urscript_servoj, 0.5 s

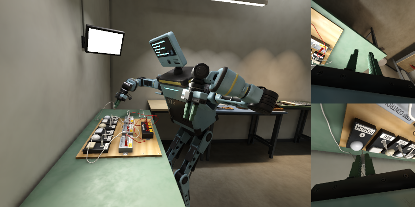R joints 124 84 -103 129 67 -57 38, 477 -360 124, 56 13 -82, -23 97 0, 11. L joints 148 89 -96 128 -81 101 -139, 367 418 244, 20 1 -98, -3 100 0, 27. Torso joints 417. Base. Camera 849 909 443, -51 -83 -21, -86 51 5
servoj([2.1646, 1.4739, -1.8038, 2.2509, 1.1618, -0.9903, 0.6658]) # right
rq_move(230) # right
servoj([2.5878, 1.5562, -1.6836, 2.2256, -1.4164, 1.7697, -2.4321]) # left
rq_move(193) # left
set_torso([0.417])
set_base([0.000, 0.000, 0.0000])

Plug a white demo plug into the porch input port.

servoj([2.0299, 1.4818, -1.8678, 2.2115, 1.0175, -0.7179, 0.5921]) # right
rq_move(252) # right
